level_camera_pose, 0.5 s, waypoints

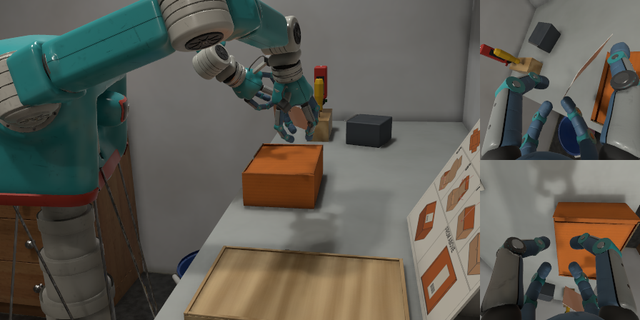R 117 270 1056, 20 95 22, -52 -9 85, 39, tips 0 -26 123, 26 0 123, 0 26 123, -26 0 123. L 74 246 1320, 69 54 49, 59 -2 -81, 90, tips 0 80 120, 27 0 122, 0 -24 123, -11 0 121. Base. Camera 447, -1 30 96, 100 4 0
R529567514520595522448491585039t500500500i500500500m500500500r500500500 L519561580569554549559498419090t500500500i500500500m500500500r500500500 B500500500

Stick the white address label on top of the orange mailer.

R531566511523594524449490585039i501500500m500501500r499500500 L514564562566549557567496426090r499500500
